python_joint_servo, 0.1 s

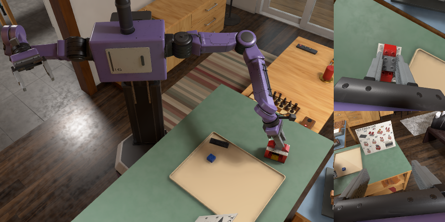R joints 144 101 85 131 87 83 -22, 408 -298 1307, 73 48 -48, 58 -81 7, 94. L joints 80 97 79 93 40 67 58, 415 683 897, 21 47 -86, 91 -42 0, 30. Torso joints 785. Camera 1225 212 2033, -67 -4 -74, 0 100 -5
right.servo_j([2.506, 1.759, 1.481, 2.281, 1.520, 1.454, -0.386])
right.gripper.move(0.094)
left.servo_j([1.391, 1.691, 1.377, 1.624, 0.691, 1.173, 1.009])
left.gripper.move(0.030)
torso.move(0.785)

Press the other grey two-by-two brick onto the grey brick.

right.servo_j([2.507, 1.754, 1.482, 2.279, 1.520, 1.455, -0.384])
left.servo_j([1.397, 1.700, 1.378, 1.632, 0.698, 1.177, 1.002])
left.gripper.move(0.042)
